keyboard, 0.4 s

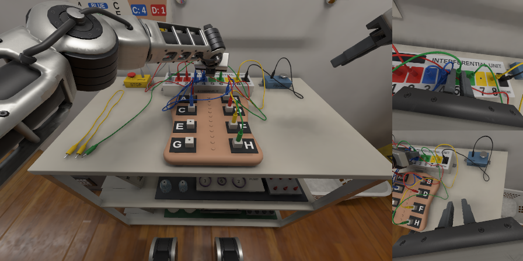R 349 127 358, -21 83 51, 92 0 38, 20. L 63 248 579, 11 64 76, 99 1 -15, 10. Base. Head 0 46. Camera 346, 0 72 70, 100 0 0

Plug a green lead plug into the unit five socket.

L> a1 w1 x10
